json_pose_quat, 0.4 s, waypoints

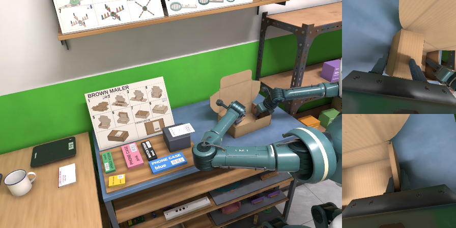R 604 28 801, 54 9 -84, 17 -98 1, 9. L 517 246 872, 65 -20 -74, 15 -91 38, 58. Base. Camera -456 748 1630, 82 -17 -54, -26 -96 -8
{"right": {"position": [0.604, 0.028, 0.801], "rotation": [0.021, -0.955, -0.085, -0.283], "gripper": 0.009}, "left": {"position": [0.517, 0.246, 0.872], "rotation": [0.155, 0.922, 0.138, 0.328], "gripper": 0.058}, "base": [0.000, 0.000, 0.000]}

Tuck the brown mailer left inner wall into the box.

{"right": {"position": [0.604, 0.028, 0.790], "rotation": [0.021, -0.952, -0.087, -0.293], "gripper": 0.000}, "left": {"position": [0.545, 0.231, 0.852], "rotation": [0.144, 0.933, 0.131, 0.302], "gripper": 0.050}}
